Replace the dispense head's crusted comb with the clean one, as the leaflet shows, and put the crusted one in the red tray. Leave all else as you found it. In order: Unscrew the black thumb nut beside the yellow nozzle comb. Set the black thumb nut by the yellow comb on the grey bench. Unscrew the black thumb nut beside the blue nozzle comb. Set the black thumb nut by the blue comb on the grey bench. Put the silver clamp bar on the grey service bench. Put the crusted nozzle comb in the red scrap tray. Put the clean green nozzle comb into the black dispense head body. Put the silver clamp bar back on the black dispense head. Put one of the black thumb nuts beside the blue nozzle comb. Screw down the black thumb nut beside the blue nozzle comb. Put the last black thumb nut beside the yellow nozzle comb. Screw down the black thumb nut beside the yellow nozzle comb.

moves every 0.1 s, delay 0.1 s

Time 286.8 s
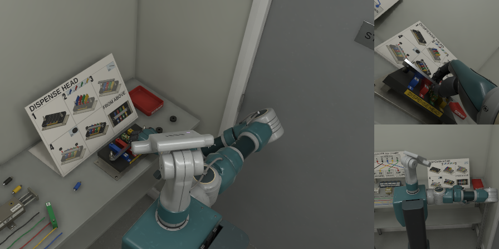C546 R489811509444569545439429534002t516538624i524555625m508554625r490543556l478542550e595743480

hold
R499500499501500499500
hold
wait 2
Rt499519493i498491497m498491496
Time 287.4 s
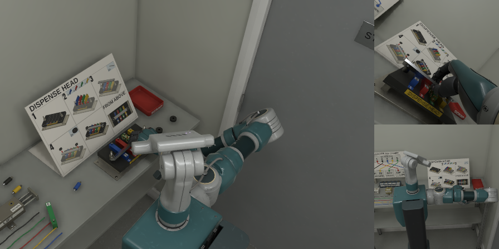C546 R488811509444569546438429533002t516538624i524555625m508554625r490543556l478542550e595743480

Rt500504499i499498499m499498499
Rt500499500i500501500m500501500
Rt500499500i500501500m501501500
Rt500499500i500502500m501502500
Rt500498500i500502500m500502500
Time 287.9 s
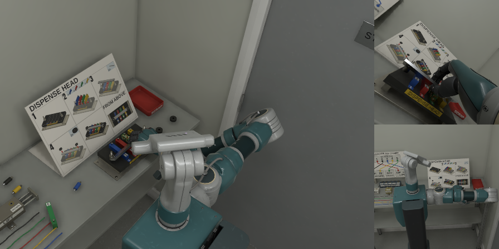C546 R488811509445570546438429533006t517535625i524557626m508556626r490543556l478542550e595743481

Rt499494499i500507499m500508499r500499502l500499501
Rt499488499i500511500m499513500r500498506l501498505
Rt498484499i500512500m499514500r500499504l500499504
Rt498486499l501498504
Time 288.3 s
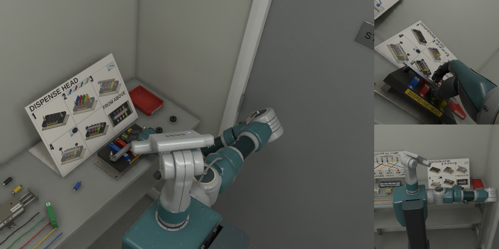C546 R488811509445570546438429533025t516526624i524566625m508566625r490541560l478540554e595743481

Rt499491499i499504500r500499505l500499504
Rt499495499m499501500
Rt499498500r500499504l500501503
Rt499500500l501500502
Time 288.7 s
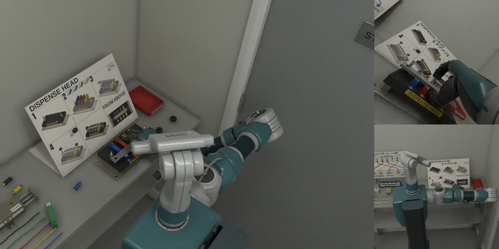C546 R488811509445570546438429533042t515515623i523572625m506572625r490540565l478539558e594743481

R501498499t499501501r500500501
R501497499t498502501e501497500
R500497499t498503501e499496501
R500497499t498504501e499496502
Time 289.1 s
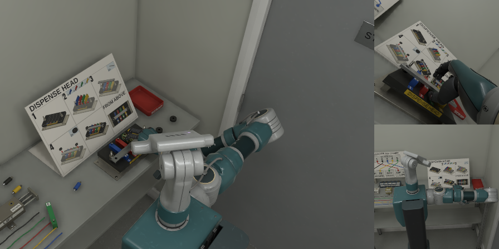C546 R489810509445570546438429533041t515516624i523572625m506572625r490540566l479539560e594742481

R500497499500500500500t498504500
R501497498t498504500
R501497498
R502497497
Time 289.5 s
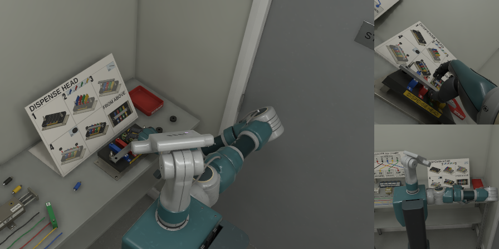C546 R489809509445570546438429533037t515520625i523572625m506572625r490540566l479539560e595741480

R503496497500500499500e504497498
R504494496498501497500t500501500e508494494
R504492496495501494500e512494490
R501492498491502491500t501500500
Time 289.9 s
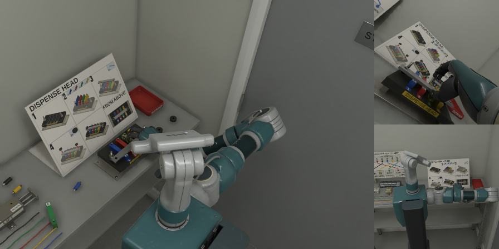C546 R490808508447572545436431535035t514522625i523572625m506572625r490540566l479539560e598739478

R498495500488502488500
R496497500487502486500
R496497501487502486500
R496497501486502486500
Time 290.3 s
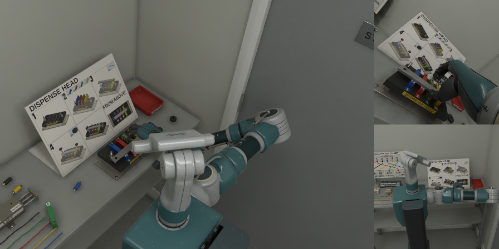C546 R490807508462586533427450547035t515522625i523572625m506572625r490540566l479539560e599737477

R496497501486502486500
R495497501486502486500
R496498501487502486500
R496498500488502487500
